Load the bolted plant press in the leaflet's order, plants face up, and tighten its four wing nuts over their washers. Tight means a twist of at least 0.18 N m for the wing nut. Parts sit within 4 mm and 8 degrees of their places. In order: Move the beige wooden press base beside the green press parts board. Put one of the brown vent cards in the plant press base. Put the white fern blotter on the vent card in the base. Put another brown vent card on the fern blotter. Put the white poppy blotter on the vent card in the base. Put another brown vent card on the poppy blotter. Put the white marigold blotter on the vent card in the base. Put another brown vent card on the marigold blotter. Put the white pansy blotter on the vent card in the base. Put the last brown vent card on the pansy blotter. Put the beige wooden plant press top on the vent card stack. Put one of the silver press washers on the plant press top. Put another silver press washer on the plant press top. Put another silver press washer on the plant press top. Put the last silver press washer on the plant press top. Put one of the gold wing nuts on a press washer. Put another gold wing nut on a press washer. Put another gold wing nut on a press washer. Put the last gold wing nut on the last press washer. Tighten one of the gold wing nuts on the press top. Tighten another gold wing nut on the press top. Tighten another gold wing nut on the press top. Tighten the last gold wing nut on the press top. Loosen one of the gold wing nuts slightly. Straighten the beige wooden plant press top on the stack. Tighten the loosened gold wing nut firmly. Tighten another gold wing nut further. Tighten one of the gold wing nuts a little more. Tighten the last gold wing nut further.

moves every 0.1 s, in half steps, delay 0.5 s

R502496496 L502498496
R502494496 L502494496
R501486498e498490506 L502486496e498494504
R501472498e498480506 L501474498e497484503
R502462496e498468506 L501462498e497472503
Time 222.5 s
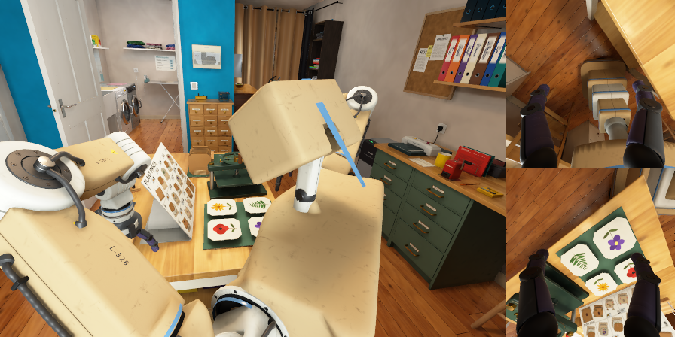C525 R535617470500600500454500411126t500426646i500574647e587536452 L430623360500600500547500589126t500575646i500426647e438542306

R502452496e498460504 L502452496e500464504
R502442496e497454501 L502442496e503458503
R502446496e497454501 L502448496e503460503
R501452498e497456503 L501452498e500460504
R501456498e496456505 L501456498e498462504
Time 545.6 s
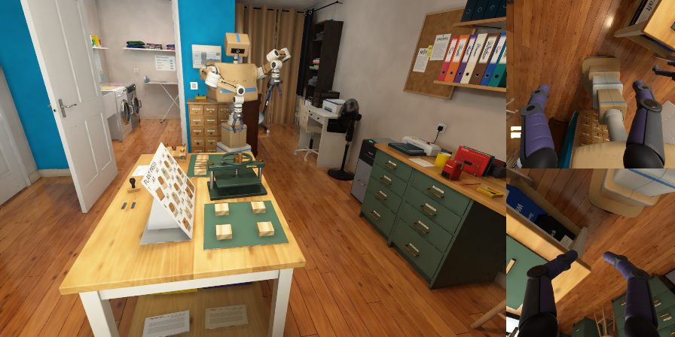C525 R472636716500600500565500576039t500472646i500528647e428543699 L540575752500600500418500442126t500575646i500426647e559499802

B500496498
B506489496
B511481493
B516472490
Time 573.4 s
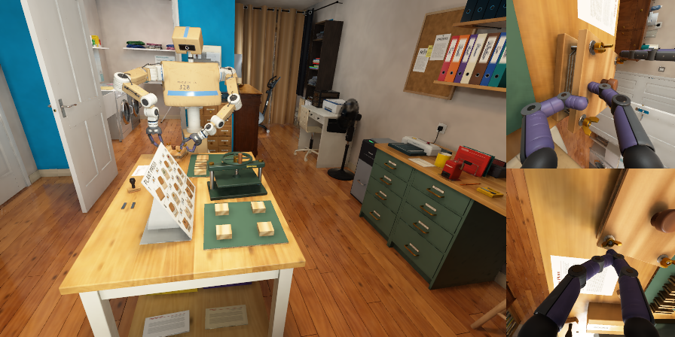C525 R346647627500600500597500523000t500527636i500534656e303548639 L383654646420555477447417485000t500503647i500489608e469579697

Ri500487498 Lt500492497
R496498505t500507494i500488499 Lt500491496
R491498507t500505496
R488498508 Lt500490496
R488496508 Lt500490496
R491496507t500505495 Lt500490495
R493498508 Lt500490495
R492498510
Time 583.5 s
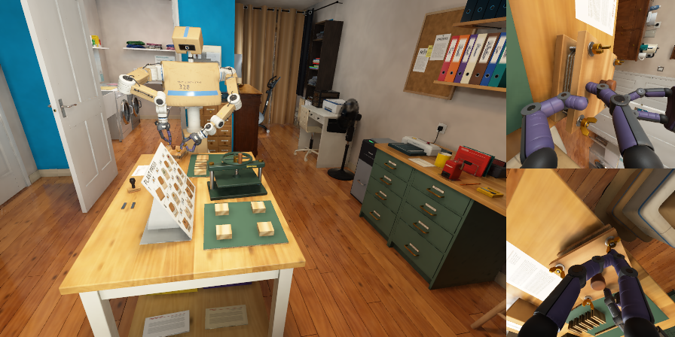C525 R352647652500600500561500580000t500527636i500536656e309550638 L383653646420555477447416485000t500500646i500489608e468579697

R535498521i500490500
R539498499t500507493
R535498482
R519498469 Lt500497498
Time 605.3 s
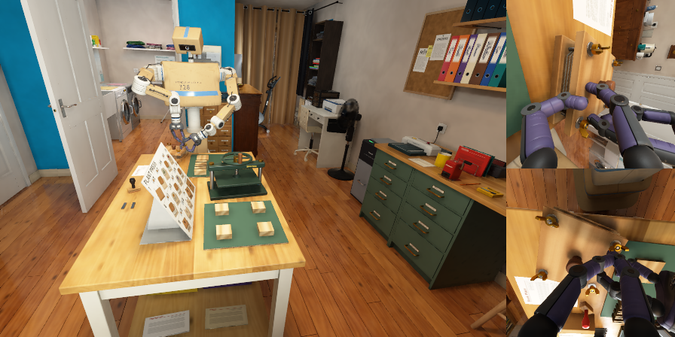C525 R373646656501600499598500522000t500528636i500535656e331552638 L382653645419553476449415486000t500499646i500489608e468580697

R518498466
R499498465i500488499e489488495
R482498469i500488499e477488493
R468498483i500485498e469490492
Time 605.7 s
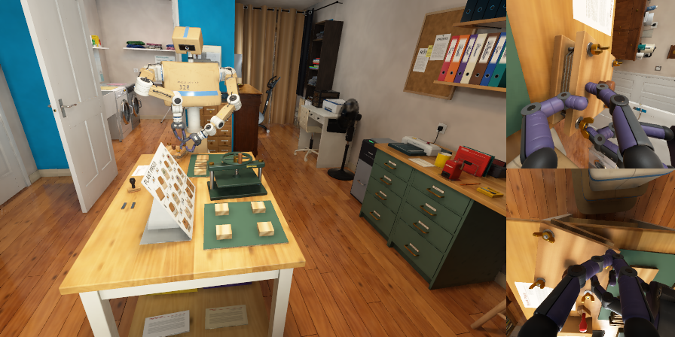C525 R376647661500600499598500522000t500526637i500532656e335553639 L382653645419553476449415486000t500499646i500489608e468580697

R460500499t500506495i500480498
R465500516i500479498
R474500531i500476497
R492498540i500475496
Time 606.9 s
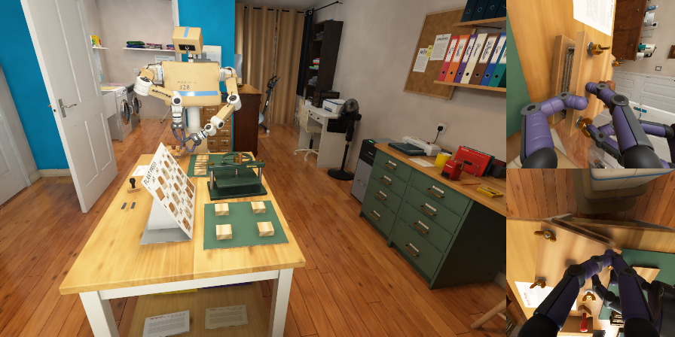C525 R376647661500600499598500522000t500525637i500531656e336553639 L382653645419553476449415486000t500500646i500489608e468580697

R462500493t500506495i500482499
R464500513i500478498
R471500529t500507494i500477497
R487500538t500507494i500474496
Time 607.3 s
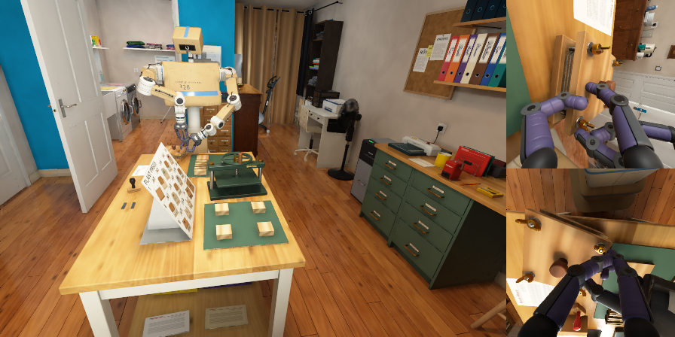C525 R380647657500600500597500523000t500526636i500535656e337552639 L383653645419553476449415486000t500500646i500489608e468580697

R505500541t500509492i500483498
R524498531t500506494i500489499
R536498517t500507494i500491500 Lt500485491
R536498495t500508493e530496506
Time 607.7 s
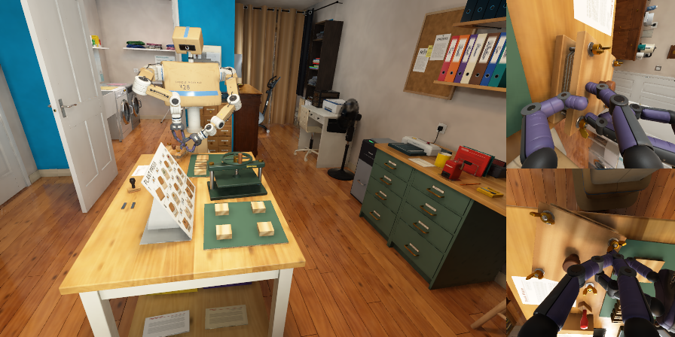C525 R375647655501600499598499522000t500526636i500534657e331552638 L383653645419553476449415486000t500500646i500489608e468580697

R531498478t500506494i500491500e523488503
R513498469t500508493e501490498
R493498465t500507494e483494495
R476498473i500486499e471494492
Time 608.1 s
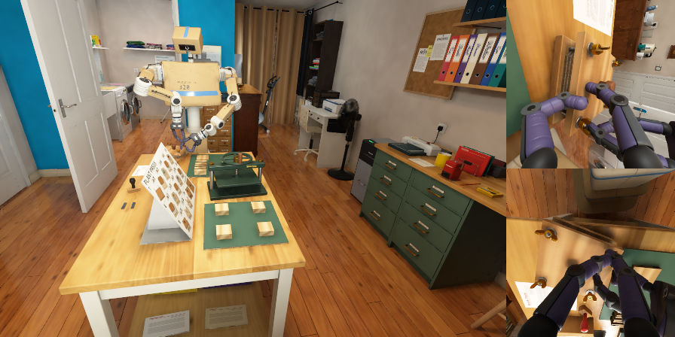C525 R376647661500600499598500522000t500525637i500531656e336553639 L382653645419553476449415486000t500500646i500489608e468580697

R465500486t500507494i500483498
R461500506i500479498 Lt500483490
R465498522t500505495i500476497
R481498535t500506495i500474496
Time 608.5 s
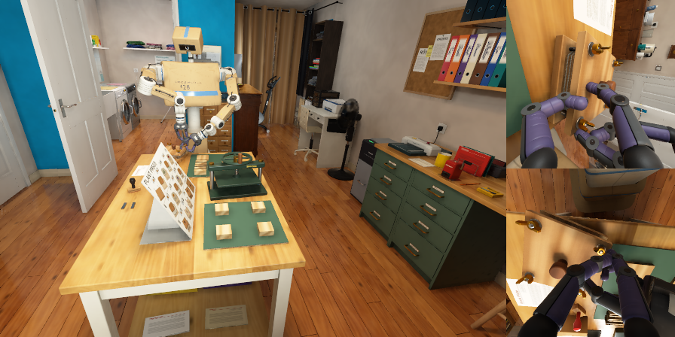C525 R380647657500600500597500522000t500526636i500535657e337552639 L382653645419553476449415486000t500501646i500489608e468580697

R499500540i500481497
R518500535t500508493i500489499
R531500524t500506494i500491500
R537498504t500508493
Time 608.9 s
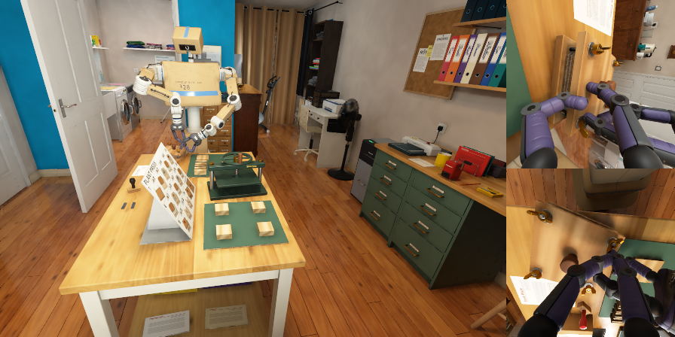C525 R375647654501600499598499522000t500527636i500535657e332551638 L382653645419553476449415486000t500501646i500489608e468580697

R536498487t500507493i500491500 Lt500483491
R520498472t500507494i500489499
R501498466i500490500
R492498473t500507494i500488499
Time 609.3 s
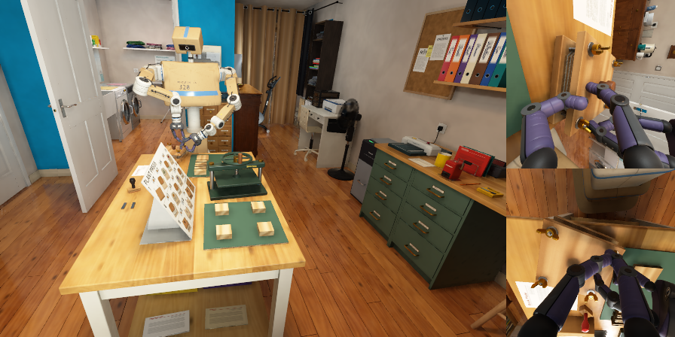C525 R374647660500600499598500522000t500525637i500531656e333553639 L382653645419553476449415486000t500500646i500489608e468580697

Rt500507494i500484498 Lt500482490
Rt500506495i500482498
Ri500480498
Rt500506496i500481497 Lt500482490
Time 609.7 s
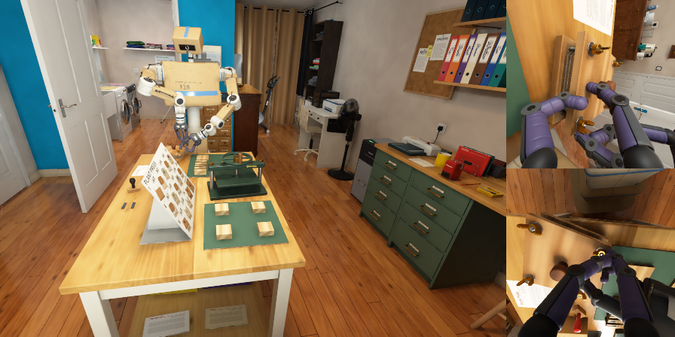C525 R380648659500600500597500522000t500526636i500533657e338553640 L382653645419553476449415486000t500501646i500489608e467580697

Rt500506495i500485498
Rt500507495i500489499
Rt500505496
Rt500504496
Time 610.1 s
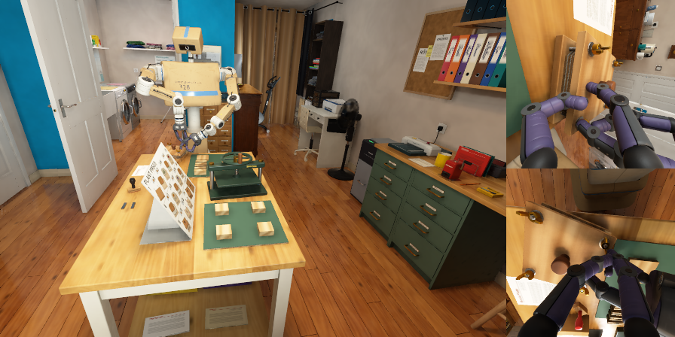C525 R380648655500600500597500522000t500526636i500534656e336552639 L382653645419553476449415486000t500501647i500489608e468580697

R496498500
R492498499i500488499
R488498497
R486498497i500485498
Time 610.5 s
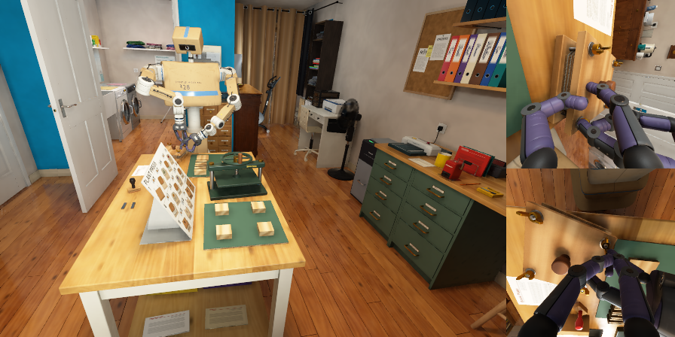C525 R379648655500600499597500522000t500527636i500535656e336552639 L382653645419553476449415486000t500500647i500489608e468580697

R486498497t500504497i500482498 Lt500482490
R486498498i500479498
R485498500i500477497
R484498502i500474496
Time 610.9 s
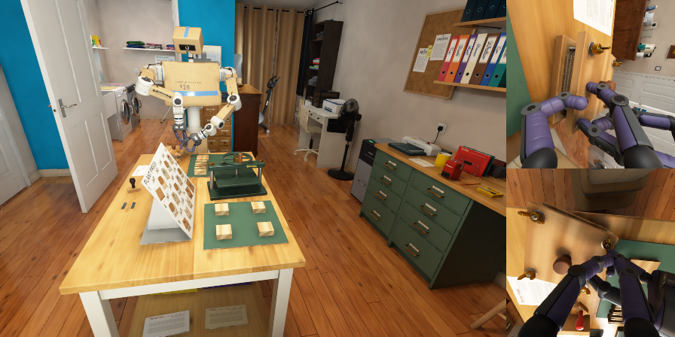C525 R378648655500600500598500522000t500527636i500535656e335552639 L383653645419553476449415486000t500500646i500489608e468580697

R485498505i500484498 Lt500483490
R486498507i500488499
R487498510i500489499
R489500511t500505496i500489500
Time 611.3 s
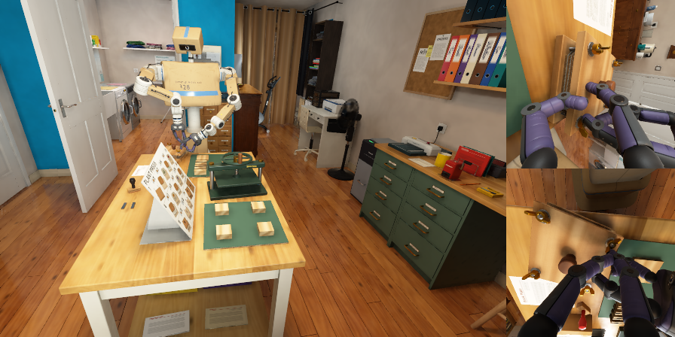C525 R377648654501600499598500522000t500527636i500534656e333552638 L383653645419553476449415486000t500500647i500489608e468580697

R490500513
R492498514t500504496 Lt500483490
R501498498i500487499 L499498502500500500500
R502498494i500485499
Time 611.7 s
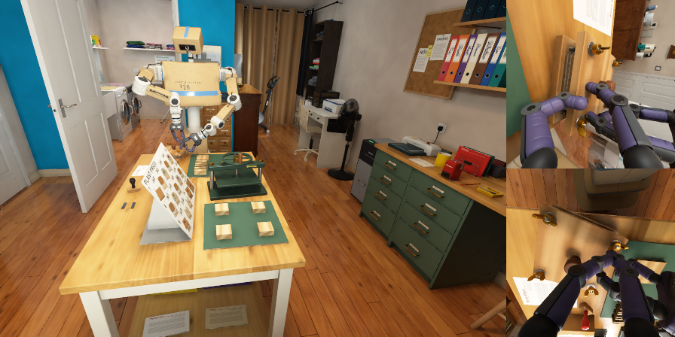C525 R374647655501600499598500522000t500527636i500534656e331552638 L382653645418553476449415486000t500500647i500489608e468580697

Ri500487499 Lt500485491
Ri500489499 Lt500489493
Rt500505496
Lt500491494
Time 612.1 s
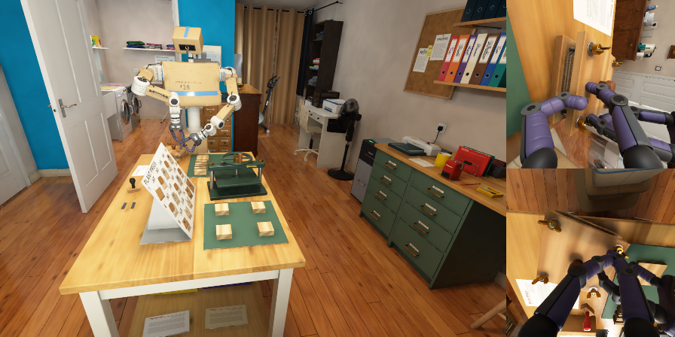C525 R373648656500600499598500522000t500527636i500534656e330552638 L382653645419553476449415486000t500499646i500489608e468580697

hold
Lt500493495
Lt500493496
Rt500505495i500489500 Lt500494497
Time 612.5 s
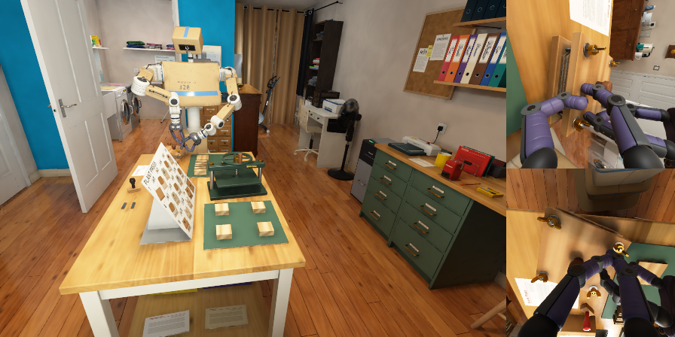C525 R373648655500600499598500522000t500526636i500533656e330552638 L382652645418552476450415486000t500492643i500489608e468580697

Lt500495497
Lt500496498
Lt500497498
Ri500487499 Lt500498499
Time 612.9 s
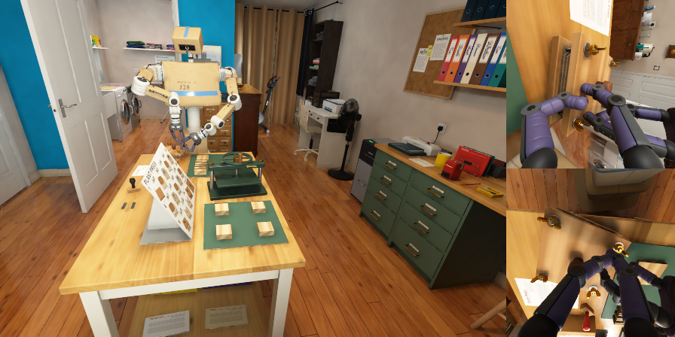C525 R373648655500600500598500522000t500526636i500533656e330552638 L382652645418552476450415486000t500493643i500489608e468579697

Rt500505496i500488499 Lt500498499
Ri500489499 Lt500499500
Lt500499500
Rt500507495 Lt500500499
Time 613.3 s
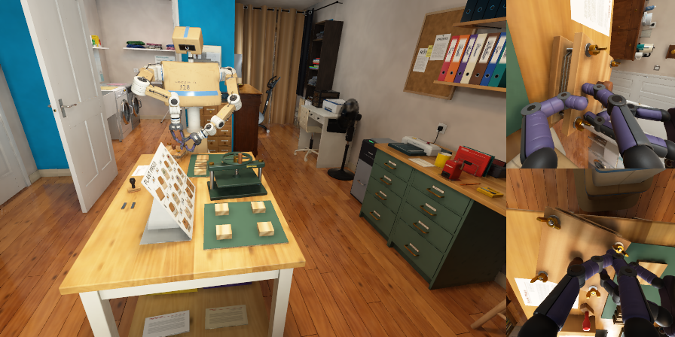C525 R373648655500600500598500522000t500526636i500534656e330552638 L382652645418552476450415486000t500495644i500489608e468579697

Ri500489499 Lt500500499
Lt500500499
Lt500499500
Lt500499501
Ri500488498 Lt500499501
Rt500505496
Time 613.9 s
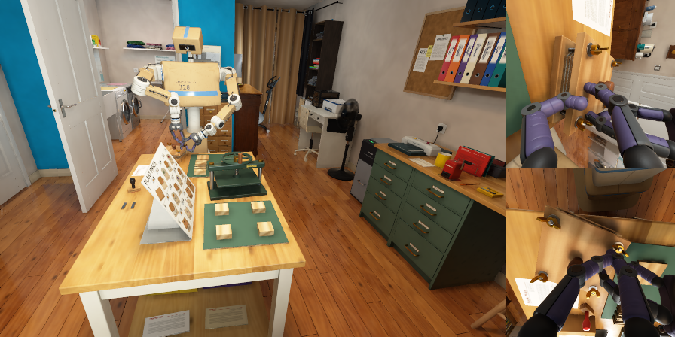C525 R373648655500600500598500522000t500526636i500534656e330552638 L383652645418553476449415486000t500498645i500489608e468580697

Ri500488499 Lt500499500
Rt500505496
Rt500505495
hold
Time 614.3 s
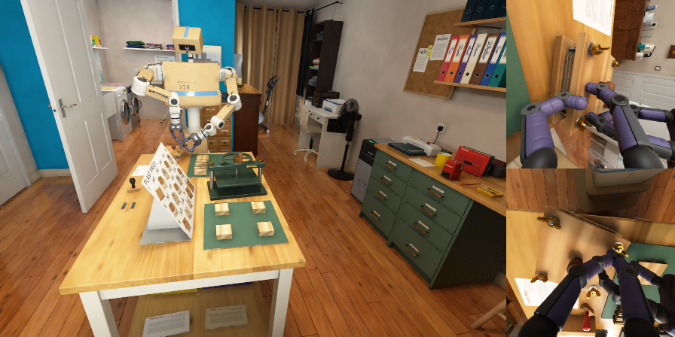C525 R373648655500600500598500522000t500527636i500534656e330552638 L382653645418553476449415486000t500499646i500489608e468580697

Lt500499499
hold
hold
hold
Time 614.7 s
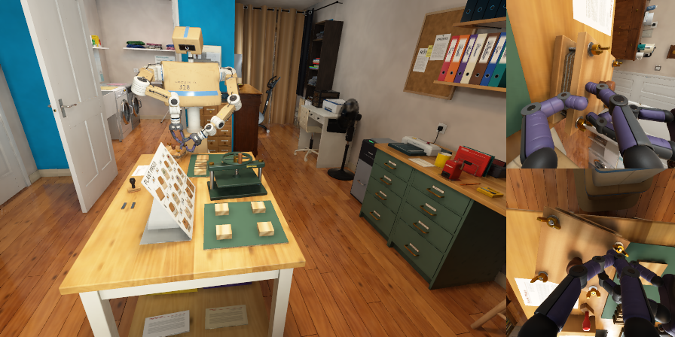C525 R373648655500600500598500522000t500528636i500535655e330552638 L382653645418553476449415486000t500500646i500489608e468580697

Lt500499500
Rt500505496
hold
hold
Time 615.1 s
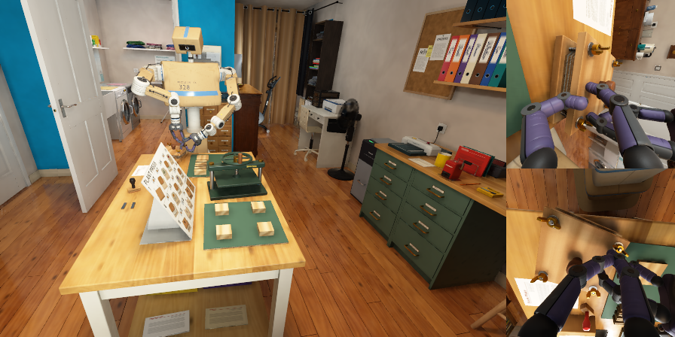C525 R373648655500600500598500522000t500528636i500535655e330552638 L382653645418553476449415486000t500500646i500489608e468580697

hold
R499486502 L499502502
R499470497500502500500t500505495i500488500 L499508502
R495452476500508500500 L498510504
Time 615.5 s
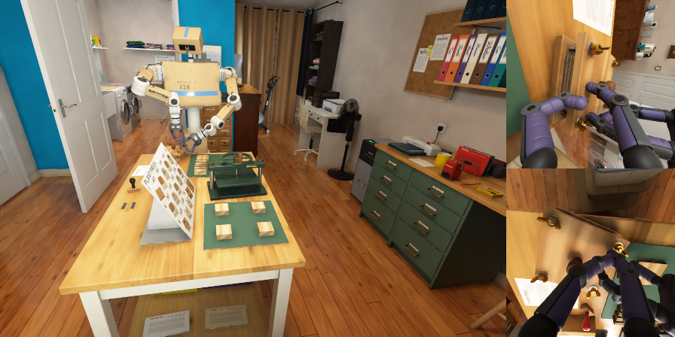C525 R373648655500600500598500522000t500528636i500534655e330552638 L382653645418553476449415486000t500500646i500489608e468580697

R493442449500518500500e478446491 L498512504t500498499
R494456420502530501500e481446492 Lt500496498
R498478395502538501500e491462496 L498510504
R503506398500536500500i500488499e507496499 Lt500493497
R505524414498530499500e514518502 Lt500493497
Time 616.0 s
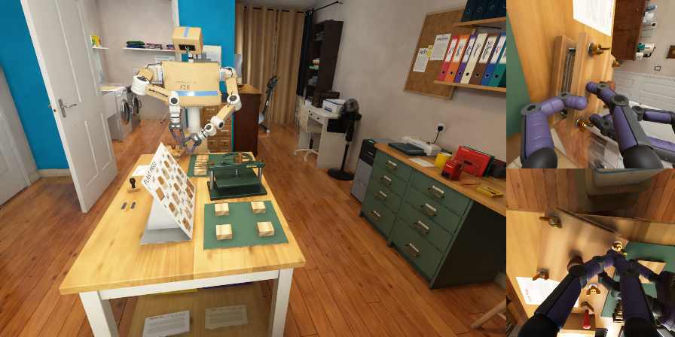C525 R373645655500600500598500522000t500528636i500535656e330551638 L382653645418552476449415486000t500501647i500489608e468580697

R504538448498520499500t500505496e518538503 Lt500492497
R502542475498510499500
R500534496i500488499 Lt500491497
R499520502 Lt500490496
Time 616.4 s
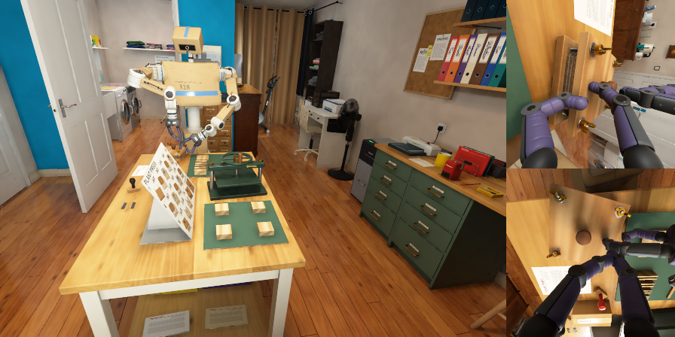C525 R372637640500600501600500503000t500527636i500535656e326541636 L383654645418552476450415486000t500505647i500489608e467581698

Rt500505495 Lt500489496
Lt500488495
Ri500488500 Lt500488495
L500508504t500487494
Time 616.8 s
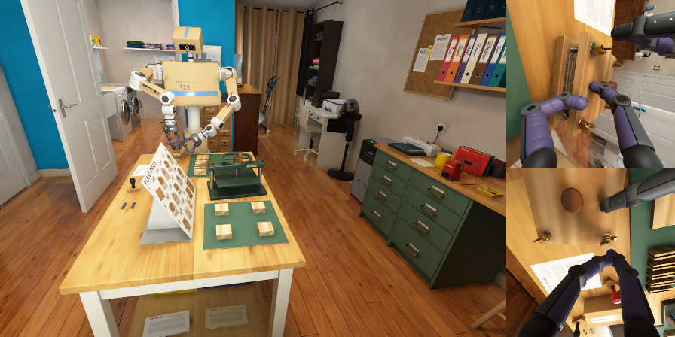C525 R373645627500600501599500488000t500527636i500534656e329548637 L382654645418552476450415486000t500505648i500489608e467581698

Lt500487494
Rt500506495i500488499 Lt500487494
Lt500487494
Rt500506495i500487498 Lt500486493
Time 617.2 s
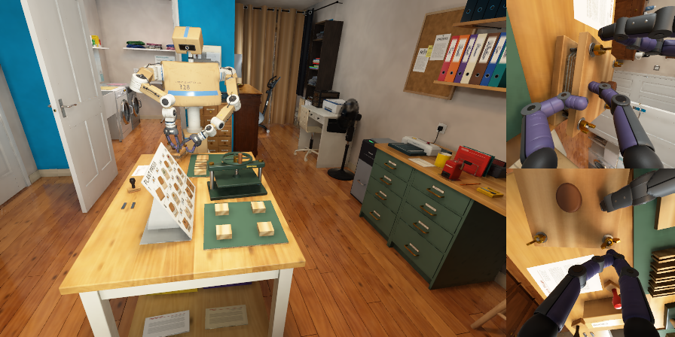C525 R373647627500600500599500488000t500527636i500534656e329548637 L382654645418552476450414486000t500504648i500489608e467581698

Ri500489499
Ri500489499
Lt500486493
R495498507 Lt500486492
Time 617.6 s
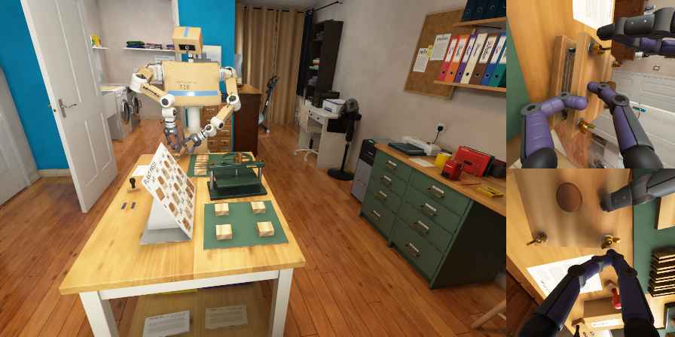C525 R373647627500600500599500488000t500527636i500534656e329548637 L382653645418552476450414486000t500502647i500489608e467581698

R481498514
R475496524t500505495i500488500
R479496535 Lt500485492
R497498540
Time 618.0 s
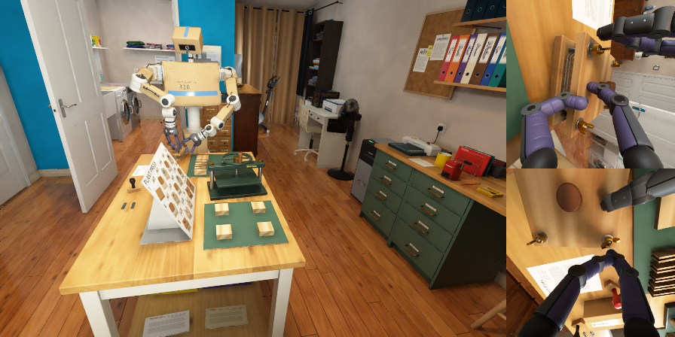C525 R373647627500600500599500488000t500527636i500534656e329548637 L382653645418551476450414486000t500501647i500489608e467581698

R516500539502500501500i500485499
R531500530i500482498
R539498510 Lt500486492
R539498490i500489499
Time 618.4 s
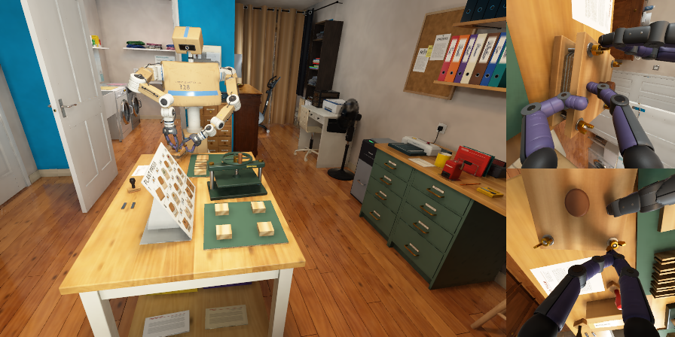C525 R370647629500600500599500488000t500527636i500535656e325548637 L382653645418551476450414486000t500501647i500489608e467581698

R527498472i500491500
R506498464t500507494
R486498466t500507493i500490500
R470498479t500506494i500488500 Lt500485492
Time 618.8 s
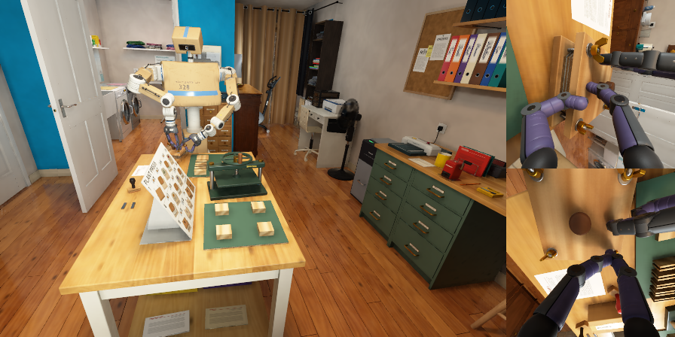C525 R373647635500600500599500487000t500525637i500531656e328549637 L382653645418551476450414487000t500500646i500489608e467581698

R462498497i500483499
R462498515t500506495i500480498
R473500530i500477497
R490500539i500475497
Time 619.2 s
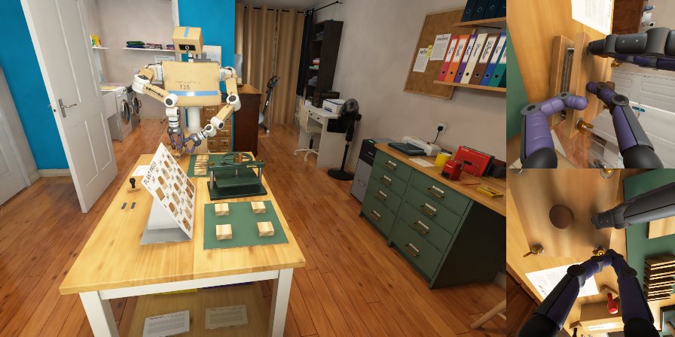C525 R377647631500600500599500488000t500526636i500534656e332549638 L382653645418551476450414486000t500500646i500489608e467581698

R511500541t500506495i500475496
R528498531t500507494i500486498
R539498511i500490499 Lt500486492
R540498493t500507494i500491500e542498504
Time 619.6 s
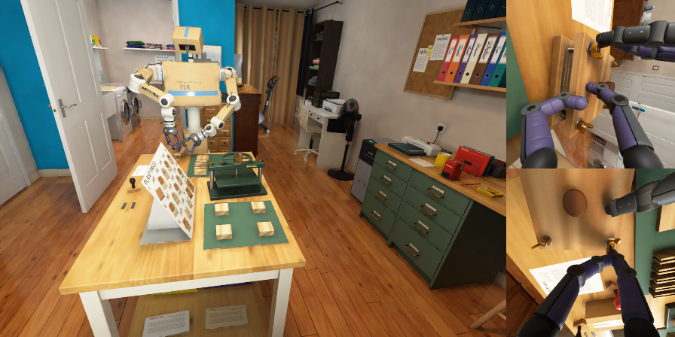C525 R370647629500600499599499487000t500526636i500535657e324549637 L382653645417551476451414486000t500500646i500489608e467581698

R528498475i500491500e533494503
R512498466t500506495
R490498468
R470498477i500487499 Lt500487493
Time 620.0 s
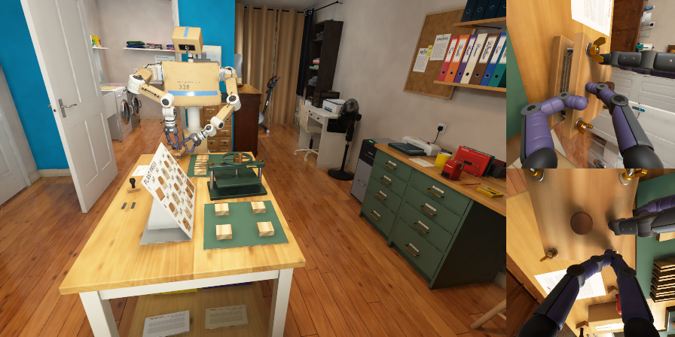C525 R372647635500600500599500487000t500525637i500531656e328550637 L382653645418551476450414487000t500499646i500489608e467581698

R462498493
R463498511i500483498
R473498528t500505496i500479497
R487498538i500477497
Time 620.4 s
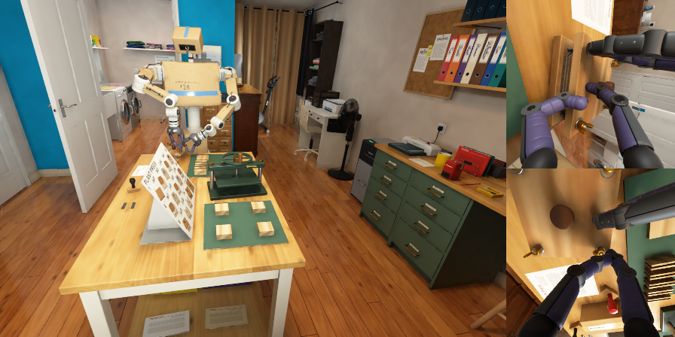C525 R377647631500600500599500488000t500526637i500534657e332549638 L382653645417551476451414487000t500500646i500489608e467581698

R507500542i500475496
R525500534i500487499
R538500518i500490500
R539498499t500506494i500491500
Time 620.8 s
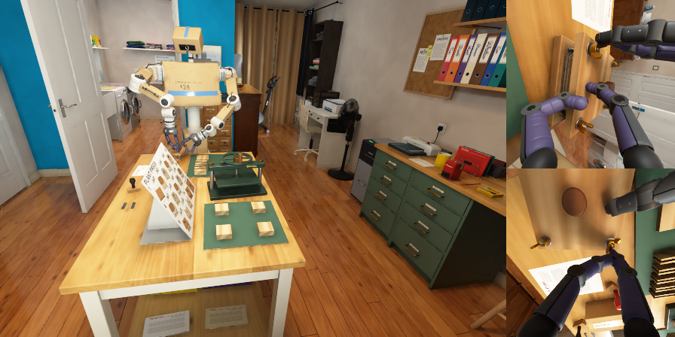C525 R371647629500600500599500487000t500527636i500535656e326549637 L382653645417551476451414486000t500500646i500489608e467581698

R531498478
R516498467i500490500
R495498465i500489499
R476498473i500489500
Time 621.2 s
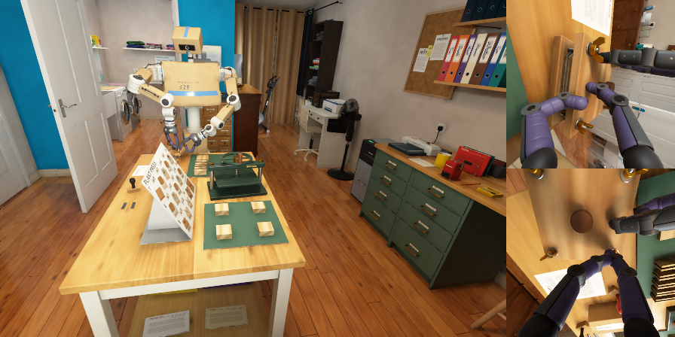C525 R372647635500600500599500487000t500525637i500531656e328550637 L382653645418551476450414486000t500500646i500489608e467581698

R463498489i500486499e472492495
R461498510i500483498e467490495
R470498526i500479498
R483498536i500477497
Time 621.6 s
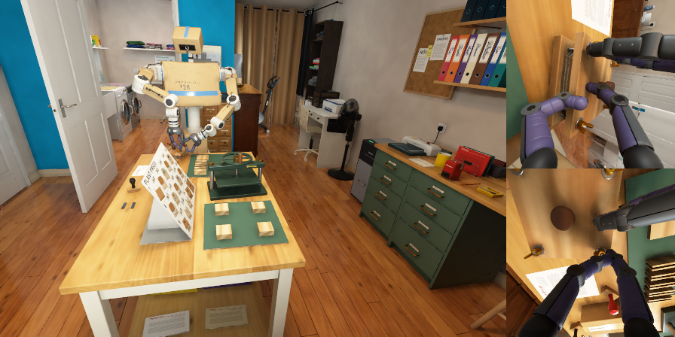C525 R377647631500600500599500488000t500526636i500534657e331550638 L382653645417551476451414486000t500500646i500489608e467581698

R504498543i500476497
R522498537t500508494i500483498
R535498519i500489499
R539500501t500507494i500491500
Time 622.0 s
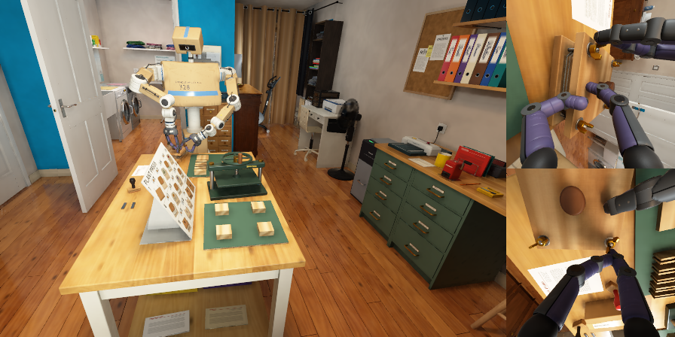C525 R371647629500600500599500487000t500526636i500534657e325549637 L382653645417551476451414486000t500500646i500489608e467581698

R528500484i500492500
R519498475t500508492
R508498481t500507494
Rt500507494i500489499
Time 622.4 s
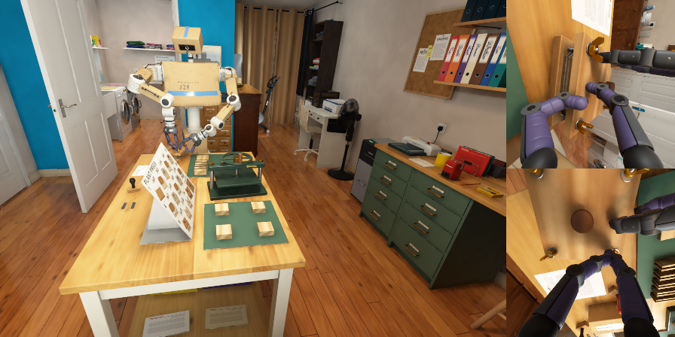C525 R372647635500600499599500487000t500525637i500531656e327550637 L382653645418551476450414486000t500500646i500489608e467581698

hold
Rt500507494i500488499
Rt500505495i500489499
Rt500506495i500488499
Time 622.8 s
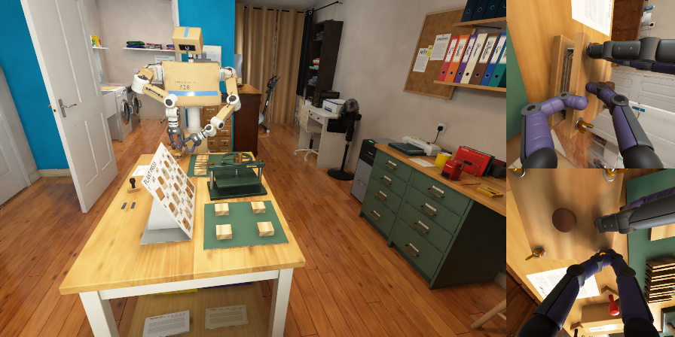C525 R377647632500600500599500488000t500526636i500534657e332550638 L382653645417551476451414487000t500500646i500489608e467581698

Rt500507495i500489499
R498498499t500506496i500487498
R495498496
R494498493t500506495i500489499
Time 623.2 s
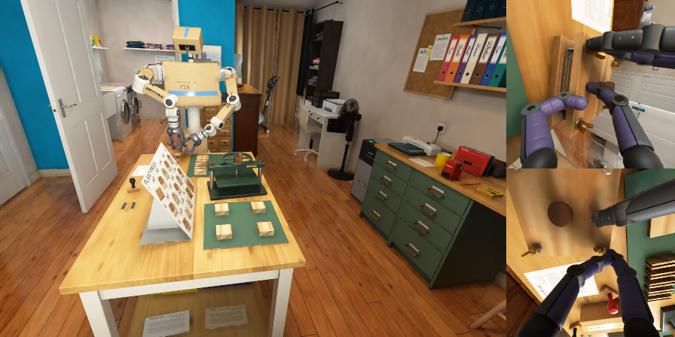C525 R377648631500600500599500488000t500526636i500534656e332550638 L382653645418551476451414487000t500500646i500489608e467581698

R493496491t500505495
R491496490
R489498491t500504496
R487498495i500486499
